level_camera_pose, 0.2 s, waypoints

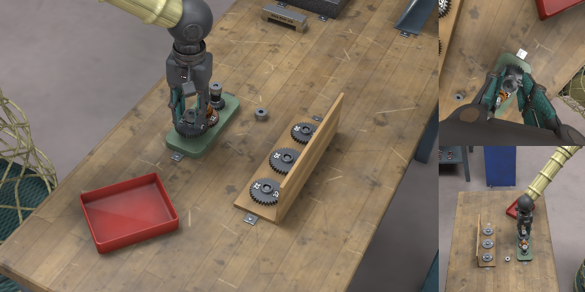R -40 957 1020, -1 100 0, -96 0 27, 34. Base. Camera 1042, 2 72 69, 100 -2 0
R490739505499600500404500527034 B500500500

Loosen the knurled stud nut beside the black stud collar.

R490739505500600500409500542034
